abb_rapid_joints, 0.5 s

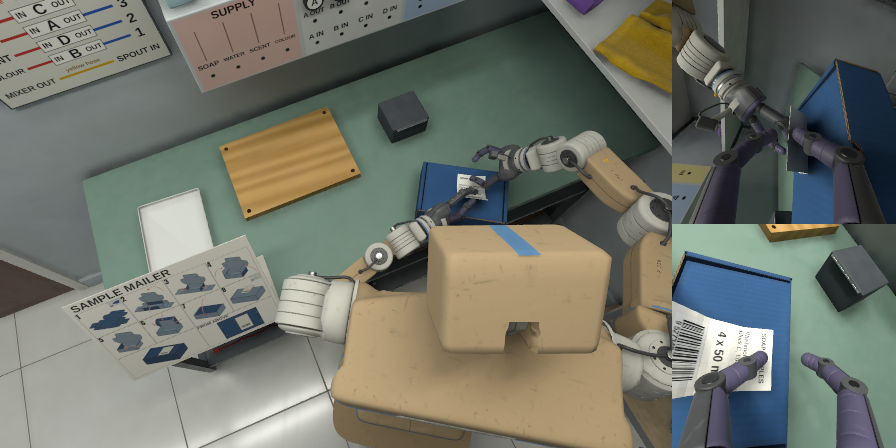R joints 81 17 -90 60 -49 11 129, 541 -59 95, 20 58 -79, 97 0 24, 38, tips 0 -27 146, 0 28 146. L joints 7 7 -41 100 -6 -14 25, 437 -50 125, 70 -71 -10, -26 -12 -96, 17, tips 0 18 146, 0 -15 147. Torso joints 472. Base. Camera -106 170 1173, 36 11 -93, 18 -98 -4
T_ROB_R: MoveAbsJ [81.0,17.2,-90.0,59.7,-49.1,11.2,128.7], vmax, fine, tool0;
T_ROB_R: g_MoveTo 38.0;
T_ROB_R: Set_thumb [0.0,-27.0,145.6];
T_ROB_R: Set_index [0.0,27.6,146.4];
T_ROB_L: MoveAbsJ [6.7,7.3,-40.5,99.9,-6.3,-13.8,25.5], vmax, fine, tool0;
T_ROB_L: g_MoveTo 16.5;
T_ROB_L: Set_thumb [0.0,18.2,145.5];
T_ROB_L: Set_index [0.0,-14.9,146.5];
Set_torso [471.8];
Set_base [0.0,0.0,0.0];

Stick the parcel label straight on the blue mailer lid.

T_ROB_R: MoveAbsJ [80.0,17.2,-90.4,60.1,-48.0,9.8,128.3], vmax, fine, tool0;
T_ROB_R: g_MoveTo 47.4;
T_ROB_R: Set_thumb [0.0,-35.5,148.0];
T_ROB_R: Set_index [0.0,28.8,146.8];
T_ROB_L: MoveAbsJ [5.8,7.5,-40.8,101.6,-5.9,-14.8,25.1], vmax, fine, tool0;
T_ROB_L: g_MoveTo 15.4;
T_ROB_L: Set_thumb [0.0,16.9,146.9];
T_ROB_L: Set_index [0.0,-15.4,146.5];
Set_base [0.0,-0.2,0.0];
